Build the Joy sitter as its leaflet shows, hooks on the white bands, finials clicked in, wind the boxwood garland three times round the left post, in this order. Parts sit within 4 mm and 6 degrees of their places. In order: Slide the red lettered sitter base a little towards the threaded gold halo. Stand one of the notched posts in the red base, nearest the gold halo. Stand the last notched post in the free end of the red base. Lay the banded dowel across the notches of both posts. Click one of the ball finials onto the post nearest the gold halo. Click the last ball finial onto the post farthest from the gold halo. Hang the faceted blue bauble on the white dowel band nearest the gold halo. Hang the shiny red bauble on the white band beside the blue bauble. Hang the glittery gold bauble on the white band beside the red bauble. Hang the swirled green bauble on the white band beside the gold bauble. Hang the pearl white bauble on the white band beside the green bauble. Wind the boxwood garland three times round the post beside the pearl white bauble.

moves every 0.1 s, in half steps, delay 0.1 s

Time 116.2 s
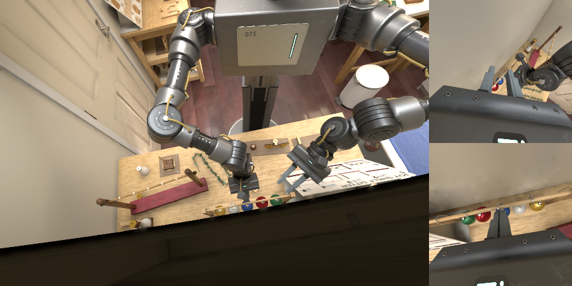C567 R504726270508587451401500483001e446634315 L532669274437558448436500577025e637614313

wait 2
R500496500e502492498
R500480498e502478498
R502462492
R505454474
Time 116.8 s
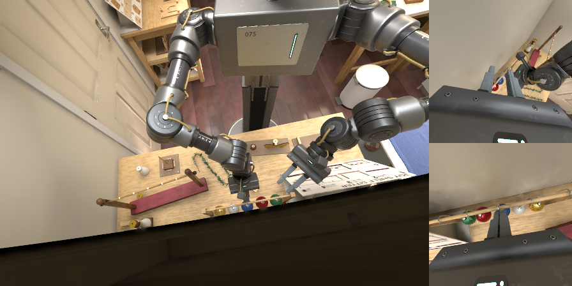C567 R504724270508587451401500483001e446632315 L532669274437558448436500577025e637614313

R507454460
R507432458
R505406466
R504388480
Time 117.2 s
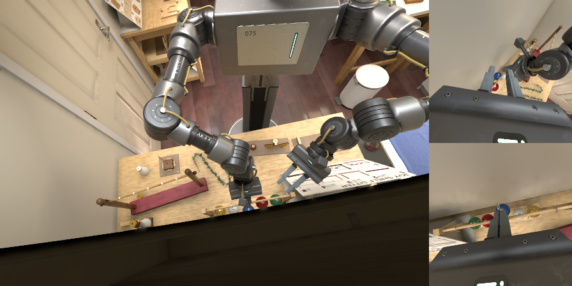C567 R506712263508587451401500483001e448625315 L532669274437558448436500577025e637614313

R498386494
R486390500e484422520
R470396501
R438420503
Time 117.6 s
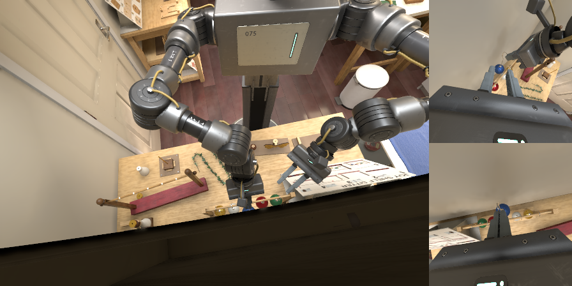C567 R503687261508587451401500483001e445607319 L532669274437558448436500577025e637614313

R412440502502498498500
R392460503502496498500
R386466503
R386474505500496500500e407488550
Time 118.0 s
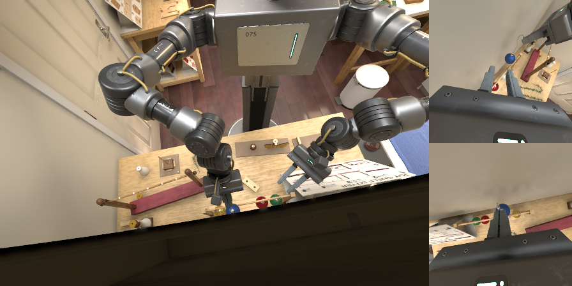C567 R487678262510587452402501481001e431602324 L532669274437558448436500577025e637614313

R388476505502496500500
R390480505502496498500
R388482503
R384486503500496500500
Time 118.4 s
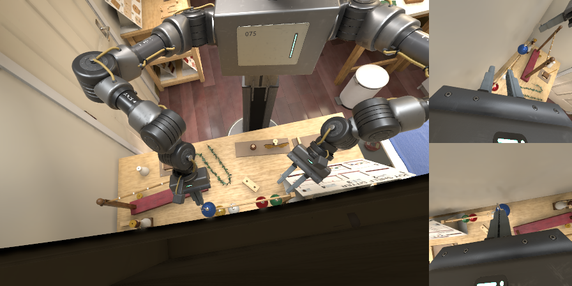C567 R464673263512587453402502479001e413601335 L532669274437558448436500577025e637614313

R382490505
R384494505500496500500e441510555
R384494505e447506555
R388496505500496500500
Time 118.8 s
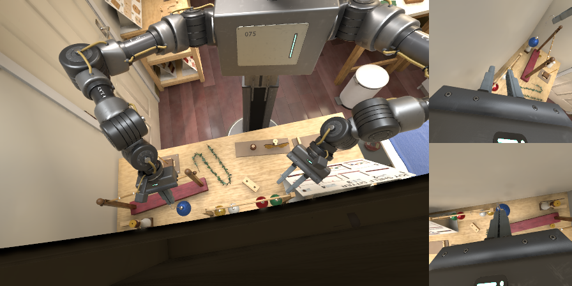C567 R440671264513587453403502476001e399603346 L531669274437558448436500577025e637614313

R388498505
R386502503500498500500
R384504503500498502500
R384506505498496502500
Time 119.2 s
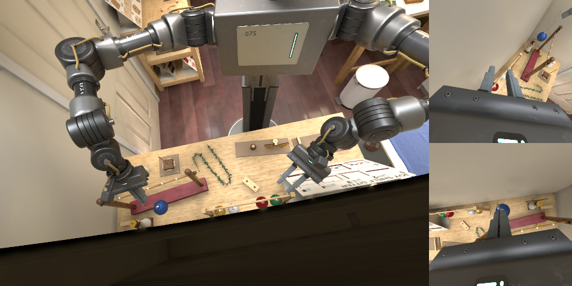C567 R417671265514587453403502474001e390606356 L532669274437558448436500577025e637614313

R386506505
R386510505
R388514505500498502500e494508508
R388516505500496502500e500506498
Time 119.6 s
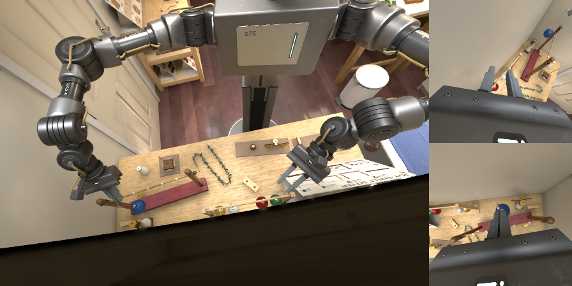C567 R393673266515587453404501472001e386609361 L531669274437558448436500577025e637614313

R392522503498496502500e502510492
R416546504
R444574503
R476596501
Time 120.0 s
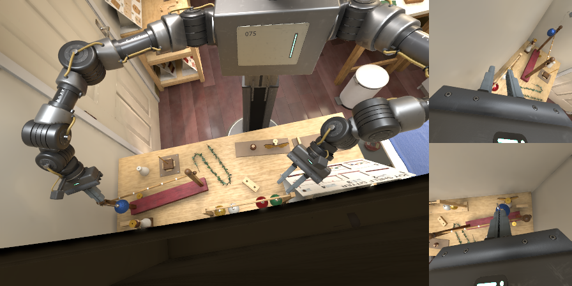C567 R374680267515587453405500470001e386612359 L532669274437558448436500577025e637614313

R492608502
R500596502
R500578502
R500542500
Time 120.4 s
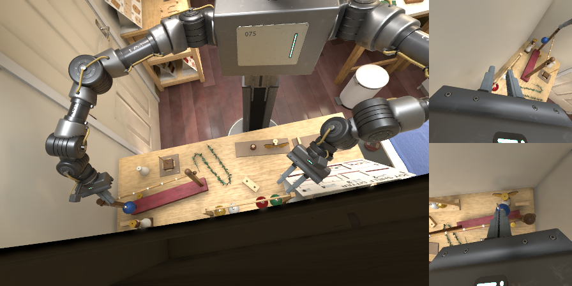C567 R372702267515587453405500470001e385624358 L531669274437558448436500577025e637614313

hold
R502500502
hold
hold
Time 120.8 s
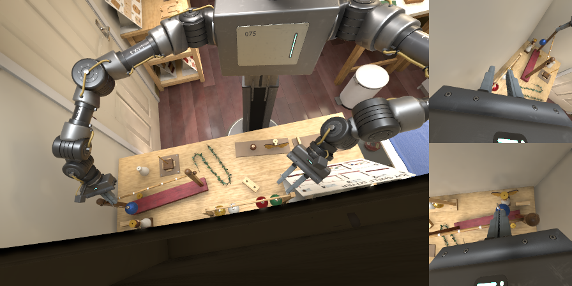C567 R372704267515587453405500470001e385626358 L532669274437558448436500577025e637614313

hold
R496516512500502500500
R493532524500504500500
R489536534
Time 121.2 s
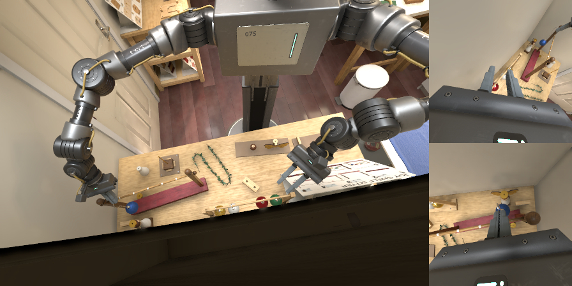C567 R371706269514587453404500471001e385626358 L532669274437558448436500577025e637614313

R489526536
R491524532500502500500
R493524522
R498526510
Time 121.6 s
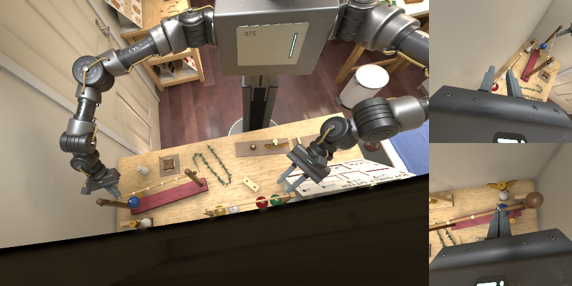C567 R369711275514587452404500473001e381629364 L531669274437558448436500577025e637614313

R500528504
R500518500
hold
hold
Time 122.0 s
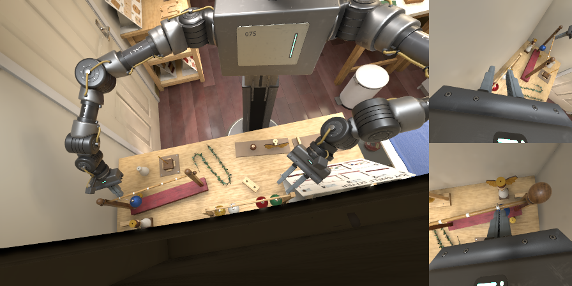C567 R369716276514587452404500473001e381631365 L532669274437558448436500577025e637614313

hold
hold
L500500500
R502498500
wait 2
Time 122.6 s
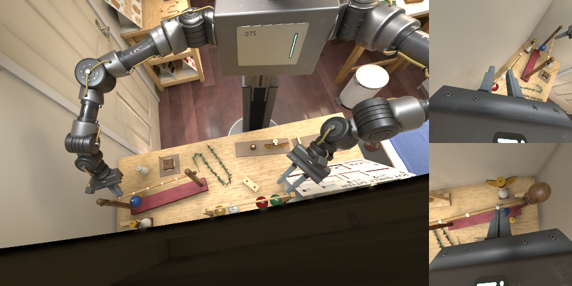C567 R369716276513587452404500473001e381631365 L531669274437558448436500577025e637614313

R500500502
hold
hold
R502500500500500500521
hold
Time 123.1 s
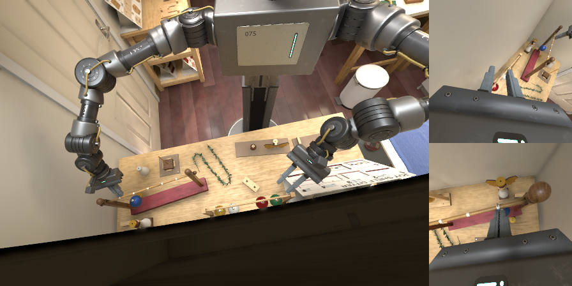C567 R369716276513587452404500473001e381631365 L531669274437558448436500577025e637614313

hold
hold
hold
hold
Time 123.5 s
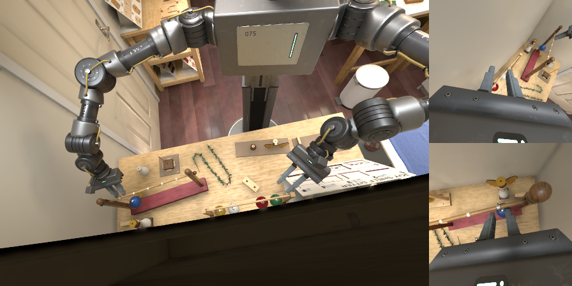C567 R370716276513587452404500473022e381631365 L531669274437558448436500577025e637614313

hold
hold
R498492504
R496478512
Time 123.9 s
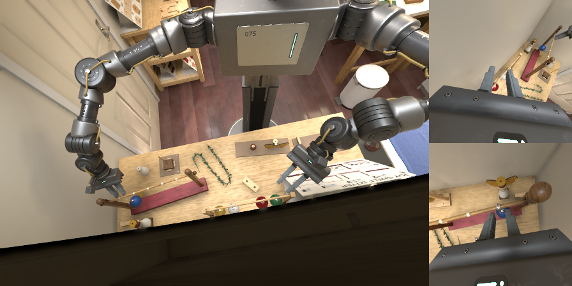C567 R369716276513587452404500473022e381631365 L531669274437558448436500577025e637614313

R496468518
R496466520
R498476516
hold
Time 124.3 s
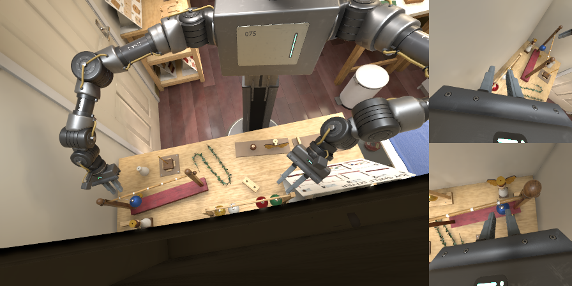C567 R368710280513587452404500473022e379629369 L531669274437558448436500577025e637614313

R500498500
hold
hold
R532484505 L500466502
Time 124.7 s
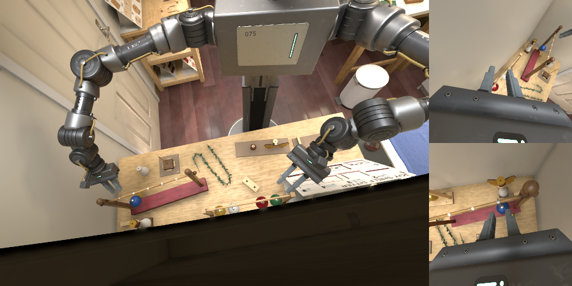C567 R368709280513587452404500473022e379628370 L531669274437558448436500577025e637614313

R566470508 L500430502
R594464506 L500400502e498424520
R604472504e498482510 L502394502e497422524
R612480501e502484498 L502390500e497424528
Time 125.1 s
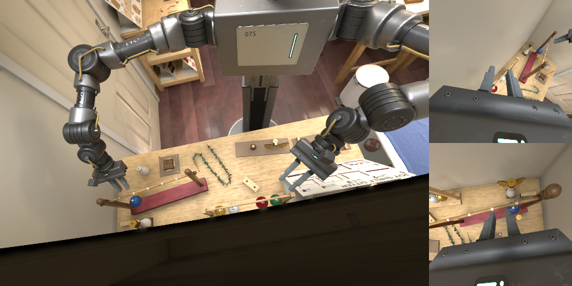C567 R382704281513587452404500473022e377626373 L531655274437557448436500577025e637606315

R614486497500502500500e506486486 L500394498e497432528
R616490497 L500408498e497442526
R616490497500502498500 L500428500
R616494499500502498500 L500458500
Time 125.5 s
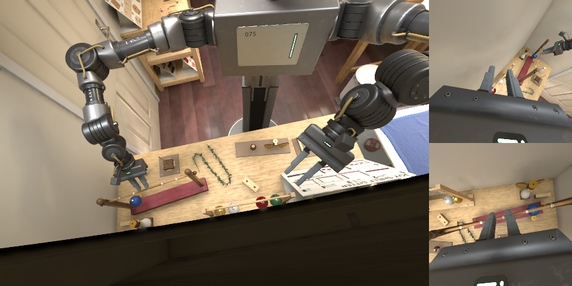C567 R405701280512587452403499474022e378623371 L531635274437558448436500577025e636592320

R616496499
R616498497500502500500
R616500497502502500500e540484435
R614504497502504500500
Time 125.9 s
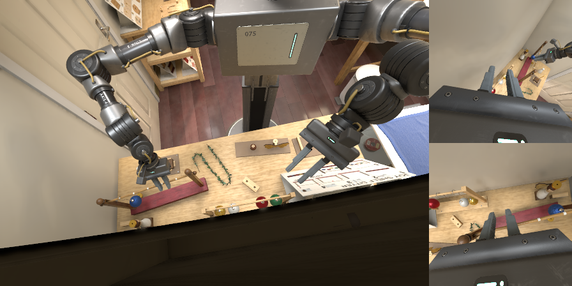C567 R428701280512587451403500476022e383622362 L531631274437558448436500577025e636589322

R614504499
R614506501500502500500
R616508501
R614510499500502500500e578494422
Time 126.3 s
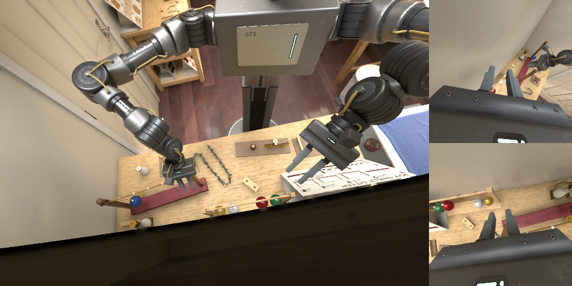C567 R451702279511587452402500478022e394620347 L531631274437558448436500577025e636589322

R616512499500502500500e588494422
R616514499500504500500e598494424
R614518501e602502430
R614518501500502500500e606506436
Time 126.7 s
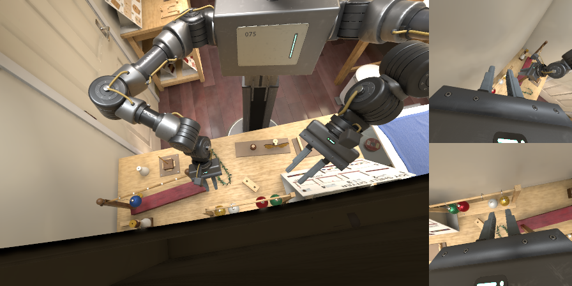C567 R475705279510587451402500480022e411619331 L531632274437558448436500577025e636589321

R610520501500502500500e607512445
R612524501e611518451
R612528501500502500500e613522459
R610530501500504500500e619522465
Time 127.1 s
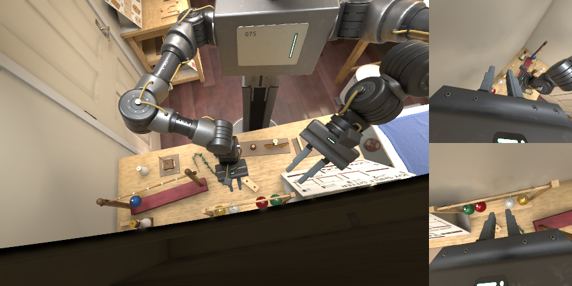C567 R500710279509587451402500481022e439622317 L531631274437558448436500577025e636589321

R606534499
R588534496
R564534496 L500500502
R534522497
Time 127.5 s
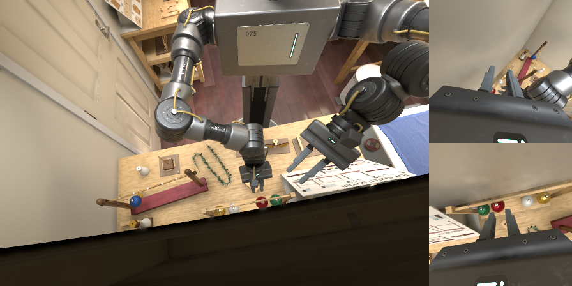C567 R517716278508587451401500483022e455626314 L532631274437558448436500577025e636589321

hold
hold
hold
hold
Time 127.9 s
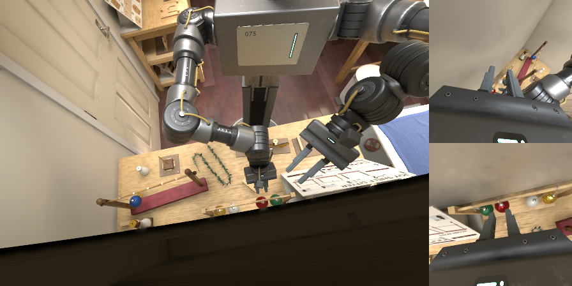C567 R520718278509587451402500483022e460629313 L531631274437558448436500577025e636589321

R502518488
R505536478
R505544476
R502534480
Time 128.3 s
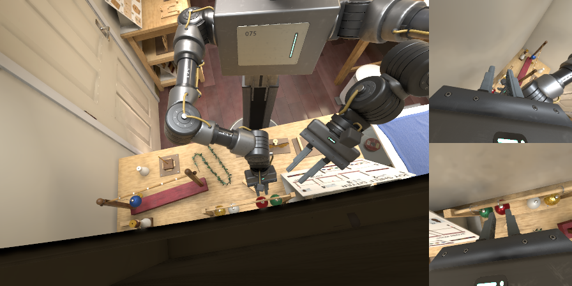C567 R521723275508587451402500483022e460632313 L532631274437558448436500577025e636589321

R500520490
hold
hold
hold
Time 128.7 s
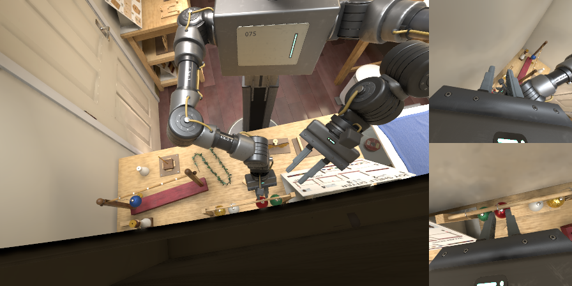C567 R521726273509587451402500483022e461636313 L532631274437558448436500577025e636589321

R500500500
R500500498500500500478
hold
hold
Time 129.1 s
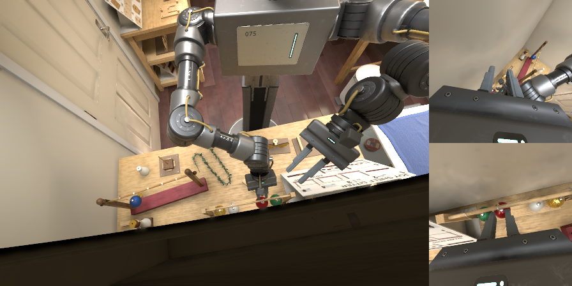C567 R521726273509587451402500483005e461636313 L532631274437558448436500577025e636589321

hold
hold
R500500502
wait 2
R500488498
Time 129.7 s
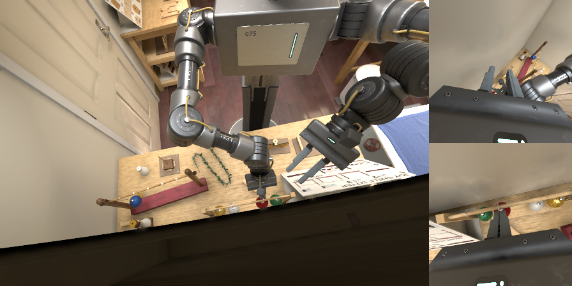C567 R521726273509587451402500483001e461636313 L532631274437558448436500577025e636589321

R500468496
R502454482
R507452464
R507442456
